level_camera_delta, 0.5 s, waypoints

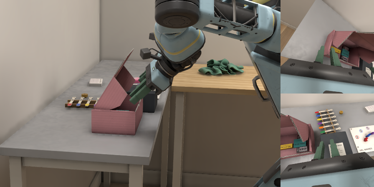R 17 348 1641, -68 70 22, 12 -19 97, 20. L -9 342 1340, -67 72 21, -2 -30 95, 20. Base. Camera 1250, 1 24 97, 100 -2 0

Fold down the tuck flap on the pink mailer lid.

R409500539472487452500 L487468487551491443500 B500500500
